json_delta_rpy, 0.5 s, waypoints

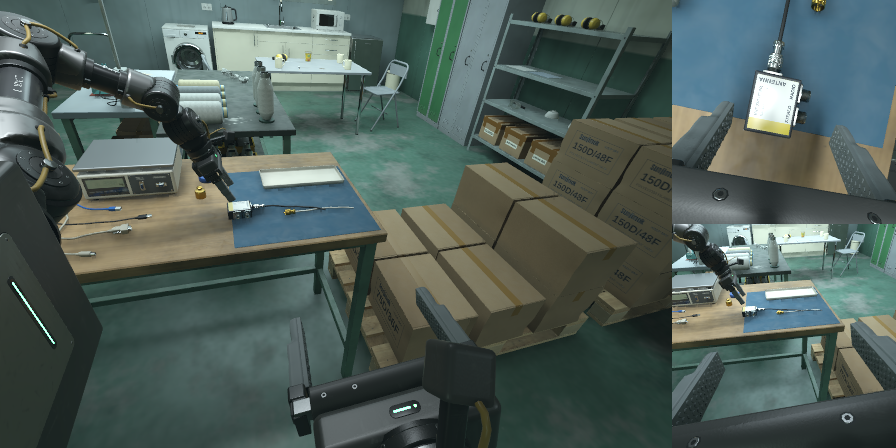R 435 -32 345, 12 98 -18, 98 -9 19, 110. L 324 673 95, 44 0 -90, 1 -100 1, 84. Camera 335 -206 587, 29 77 -58, 95 -30 8

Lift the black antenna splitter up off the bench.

{"right": {"position": {"x": -0.6, "y": -0.7, "z": 0.3}, "rotation": {"roll": 0.1, "pitch": 0.0, "yaw": 0.0}}, "left": {"position": {"x": 0.0, "y": 2.3, "z": -7.3}, "rotation": {"roll": 0.1, "pitch": 0.4, "yaw": 0.1}}}
